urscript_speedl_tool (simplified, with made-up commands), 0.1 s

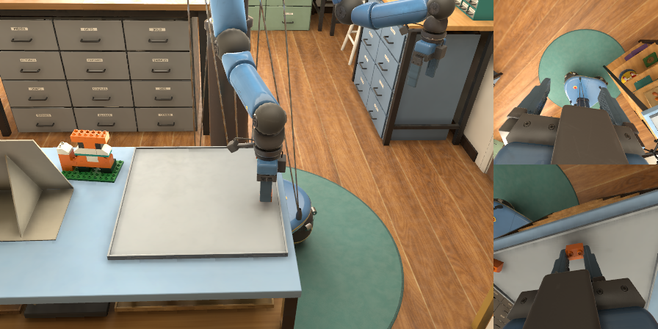R 67 792 930, 0 100 0, -5 0 -100, 30. L 561 652 1330, 0 100 0, -74 0 -67, 94. Base. Camera 1698, 1 60 80, 100 -2 0

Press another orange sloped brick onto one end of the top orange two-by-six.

right: speedl(in_tool([-0.114, -0.022, -0.134, 0.00, 0.00, 0.00]), a=5)
right: rq_move(199)
left: speedl(in_tool([0.000, 0.000, 0.000, 0.00, 0.00, 0.00]), a=5)
left: rq_move(0)
set_base([0.000, 0.000, 0.00])
